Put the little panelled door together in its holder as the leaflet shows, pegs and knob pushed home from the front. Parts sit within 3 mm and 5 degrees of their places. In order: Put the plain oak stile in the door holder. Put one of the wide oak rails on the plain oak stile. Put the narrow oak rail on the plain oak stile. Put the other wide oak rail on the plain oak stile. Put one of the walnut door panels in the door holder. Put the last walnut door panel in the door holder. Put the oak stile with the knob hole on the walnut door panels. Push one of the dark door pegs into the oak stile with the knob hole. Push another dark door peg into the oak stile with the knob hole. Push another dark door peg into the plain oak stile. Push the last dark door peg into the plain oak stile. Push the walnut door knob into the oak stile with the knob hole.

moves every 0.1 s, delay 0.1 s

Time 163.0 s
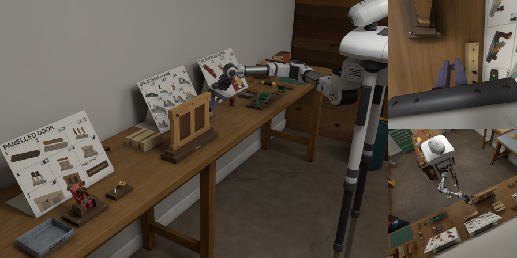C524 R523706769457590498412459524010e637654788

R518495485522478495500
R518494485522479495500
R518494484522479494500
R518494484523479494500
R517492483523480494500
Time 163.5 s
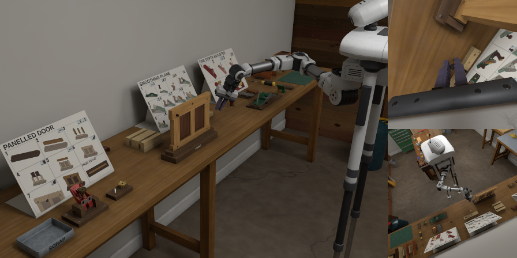C524 R533703761462590520410468470010e638640787

R516490482523480494500
R513487481524481494500e491483491
R510484480524481494500e487494492
R503480478524482493500e481497490
R496475478524483494500e476497486
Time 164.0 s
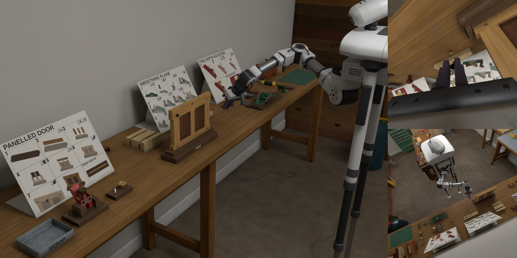C524 R540696751458580544427499431010e632632782

R489472480523485494500e475495484
R484472485520487495500e477490481
R483477489515490497500e482494485
R486484493510494498500e486503492
R492492496505497499500e492505497
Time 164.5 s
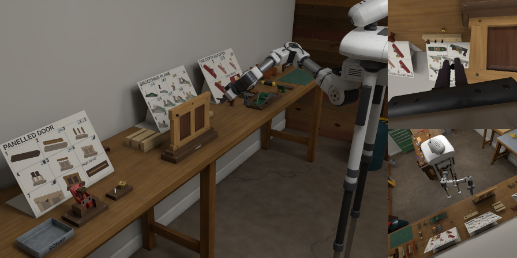C524 R534683742451564559447532421010e621630774

R497497499
hold
hold
R494502494499500499500
R489503487498499498500
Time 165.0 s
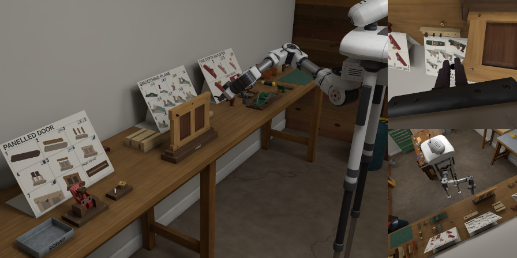C524 R532681741450563560448534421010e620631773

R486503483498499497500
R486502484498499497500
R488501491
R491501498
R495500501
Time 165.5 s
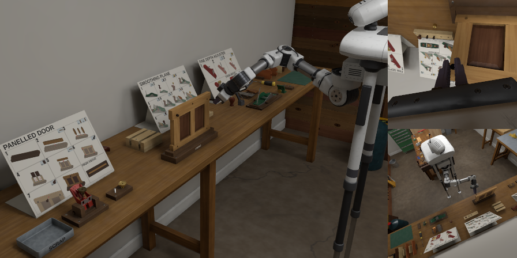C524 R525682734453567558451534420010e613632768

hold
R499500500
hold
hold
R498500501
R496500502500501500500
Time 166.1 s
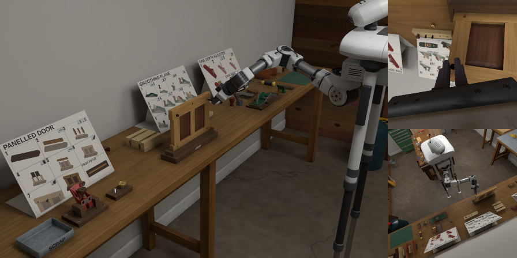C524 R524682735452567558451534420010e613632767

R496500503
R496500503
R496500503
R495500503
R495500504
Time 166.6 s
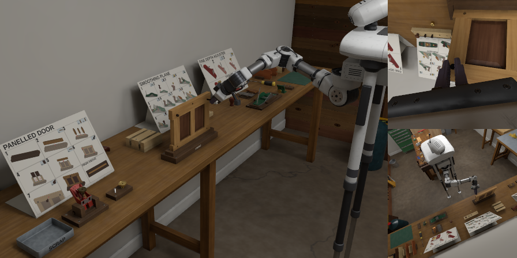C524 R521683736453567558450534420010e612632767

R495500503
R496500503
R496500503
R495500504
R495500503
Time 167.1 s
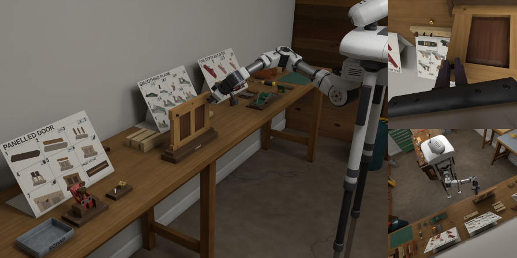C524 R519683738453567558450534420010e612633766

R496500503
R496500503
R495500504
R495500504
R496500503
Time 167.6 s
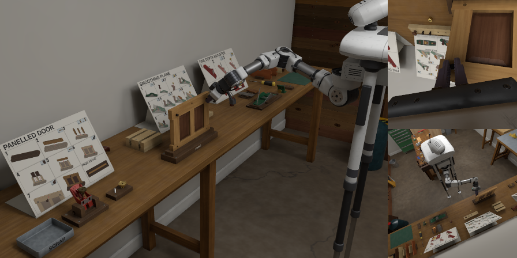C524 R516683740453567558450534420010e611633766

R496500503e498505500
R495500503
R495500503
R495500503
R495500504
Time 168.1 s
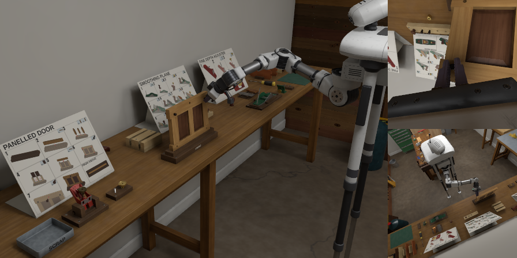C524 R514683741453567558450534420010e610635766

hold
R500501500500500500500
hold
hold
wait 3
R500500500
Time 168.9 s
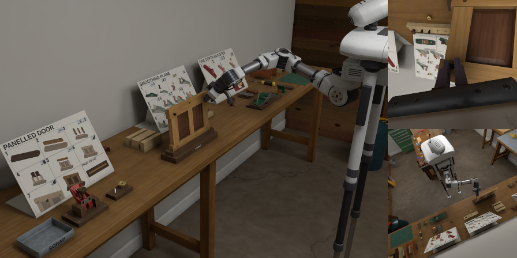C524 R514683741453567558450534420010e610635766

hold
hold
hold
R500500500
hold
hold
hold
R499500500500500500522
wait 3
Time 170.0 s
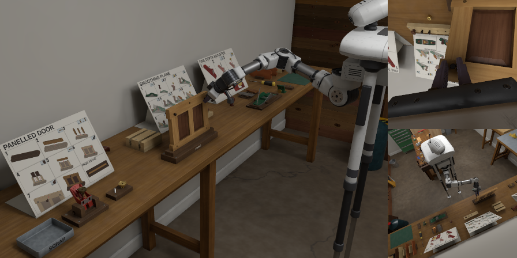C524 R514682741454567558450534420032e610634766

hold
R501501500
R503501499
R505500498
R506500496
R506500495
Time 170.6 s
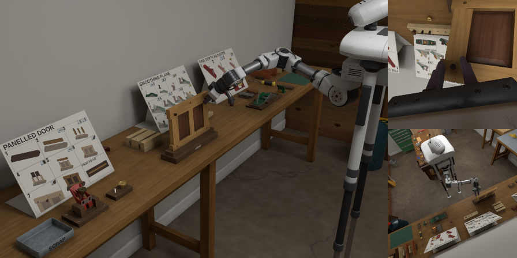C524 R516683740453567558450534420032e611634766

R506500496
R508500495
R510500493
R515500493499501500500
R521501495497502500500
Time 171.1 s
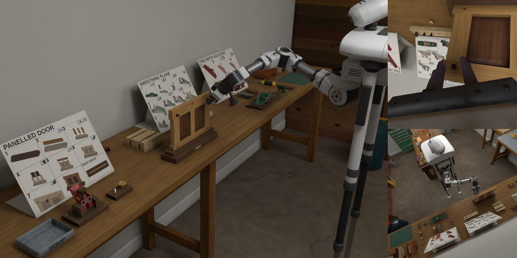C524 R521682737453567558450534420032e612633767

R522502507491505500500
R519502524484509500500e524513525
R515504534478513500500e528519528
R512506535475516500500
R509506532474518501500
